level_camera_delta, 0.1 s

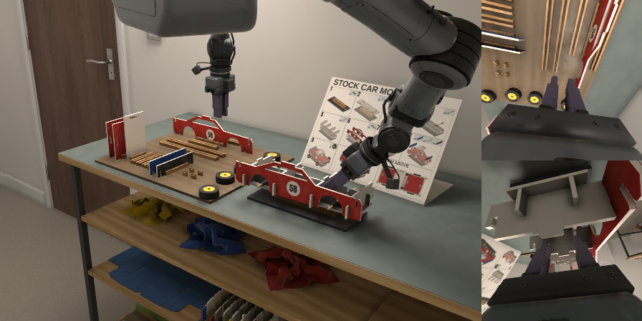R 240 517 1164, -51 76 40, -61 0 -79, 46. L -65 458 1592, -1 100 0, 61 1 79, 18. Base. Camera 610, 0 37 93, 100 0 0

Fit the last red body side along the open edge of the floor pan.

R499505499499500499500 L478502550501500499500 B500500500
